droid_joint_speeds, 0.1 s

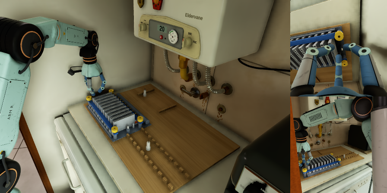R joints -38 14 87 -9 70 -7, 402 289 94, 0 -2 -100, 67 74 -1, 28, tips 0 -21 147, 20 11 147, -19 11 147. Torso joints 105. Base. Camera 119 -526 580, 50 69 -53, 82 -58 1

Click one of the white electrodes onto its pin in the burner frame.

[0.28, 0.29, -0.52, -0.09, 0.00, -1.69, 0.84, 0.000, -0.010, -0.010, -0.004, -0.003, -0.009, -0.005, 0.001, -0.009, 0.000, 0.000, 0.000, 0.00]
